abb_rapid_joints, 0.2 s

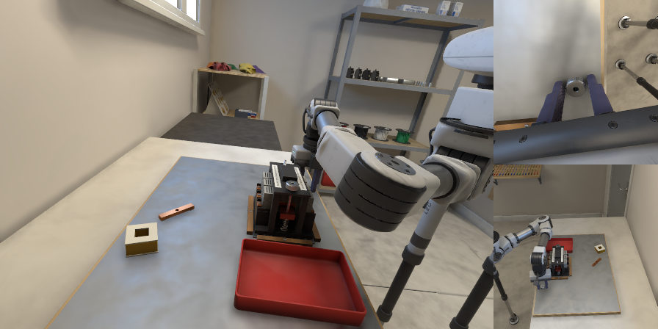R joints -43 94 77 138 78 95 -13, 526 -139 38, 0 0 -100, -99 -13 0, 34. Torso joints 555. Base. Camera 706 539 364, 0 -93 -38, -99 -5 10
MoveAbsJ [-43.2,94.1,77.3,137.6,77.8,95.4,-12.6], vmax, fine, tool0;
g_MoveTo 33.6;
Set_torso [555.3];
Set_base [0.0,0.0,0.0];

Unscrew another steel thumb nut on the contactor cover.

MoveAbsJ [-43.1,95.0,75.3,137.0,75.8,96.1,-12.6], vmax, fine, tool0;
